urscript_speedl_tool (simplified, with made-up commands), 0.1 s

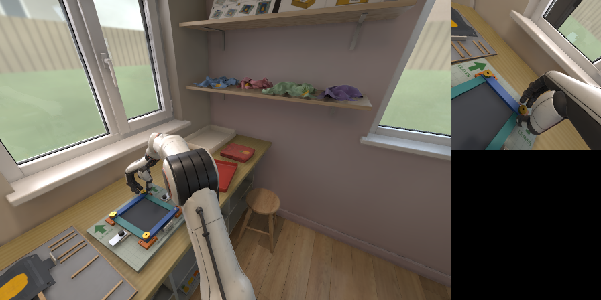R -402 583 646, 0 100 -1, -97 0 23, 30, tips 21 41 177, 34 93 178, 8 91 178, -14 59 86, -31 57 76. Base. Camera 1452, 0 49 87, 100 0 0

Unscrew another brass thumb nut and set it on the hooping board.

speedl(in_tool([0.000, -0.007, 0.001, -0.01, 0.06, 1.06]), a=5)
rq_move(198)
set_thumb([0.000, 0.000, 0.000])
set_index([0.000, 0.000, 0.000])
set_middle([0.010, 0.008, 0.000])
set_ring([0.000, -0.028, 0.048])
set_little([0.000, 0.000, 0.000])
set_base([0.000, 0.000, 0.00])
